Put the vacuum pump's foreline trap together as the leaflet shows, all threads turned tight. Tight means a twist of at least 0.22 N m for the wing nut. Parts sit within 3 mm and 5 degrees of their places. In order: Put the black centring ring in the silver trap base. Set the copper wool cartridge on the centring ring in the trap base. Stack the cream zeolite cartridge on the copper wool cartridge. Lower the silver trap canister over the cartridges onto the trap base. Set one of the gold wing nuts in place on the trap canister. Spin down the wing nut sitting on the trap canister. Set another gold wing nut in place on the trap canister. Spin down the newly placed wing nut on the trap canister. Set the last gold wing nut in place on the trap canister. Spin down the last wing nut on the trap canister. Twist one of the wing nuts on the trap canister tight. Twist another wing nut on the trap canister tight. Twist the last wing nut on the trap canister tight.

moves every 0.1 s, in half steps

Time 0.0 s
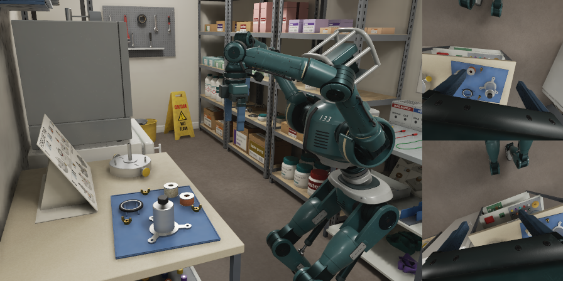C518 R537565612501600500523500403110e576534671 L520572503500600501523501403110e591537490

hold
R500498500 L500498500
R500490500e500490500 L500490500e500490500
R500480500e500478500 L500480500e500478500
R500470500e500468500 L500470500e500468500
R500462500e500462500 L500462500e500462500
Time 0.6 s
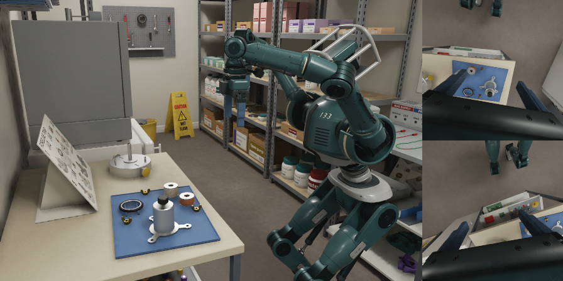C518 R537561612501600500523500403110e576530671 L520568503500600501523501403110e591534490

R500452500e499456499 L500452500e499458501
R500444500e500454497 L500444500e497454506
R500450500e500454497 L500450500e499456504
R500456500e500456500 L500456500e500458500
R500458500e500458500 L500460500e500458497
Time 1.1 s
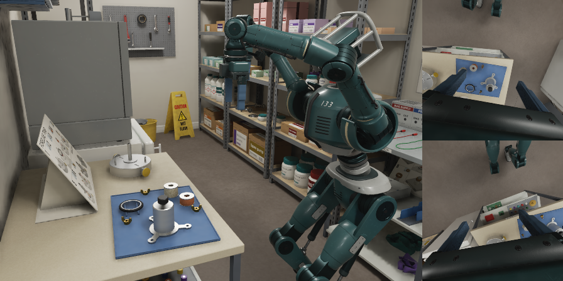C518 R537548612501600500523499403110e576518671 L520556504500600501523501403110e591522491

R500456500e500456500 L500456500e500456500
R500456500e500456500 L500454500e500456500
R500458500e500456500 L500458500e500456500
R500458500e500458500 L500458500e500456500
R500458500e500458500 L500458500e501456499
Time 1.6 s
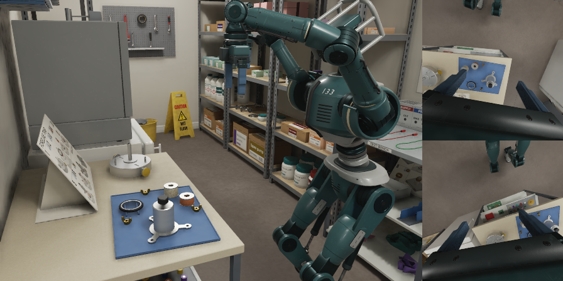C518 R537537612501600500523500403110e576507671 L520544503500600501523501403110e591511491

R500456500e500456500 L500456500e500456500
R500456500e500456500 L500456500e500456500
R500458500e500458500 L500458500e500458500
R500458500e500458500 L500458500e500458500
R500458500e500458500 L500458500e500458500
